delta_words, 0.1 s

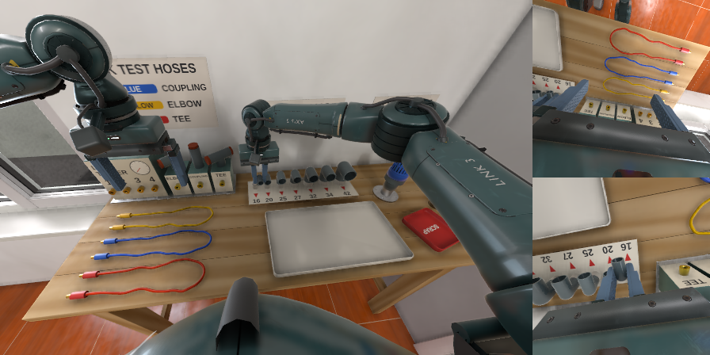R -22 381 430, 0 100 -1, -98 0 -18, 19. L -224 233 256, 0 100 0, -99 0 -11, 110. Base. Camera 480, 0 66 75, 100 0 0

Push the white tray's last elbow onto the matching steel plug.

R left 16 down 12 away 35 tipaway 1 cw 4 close 19 L right 0 B500500500
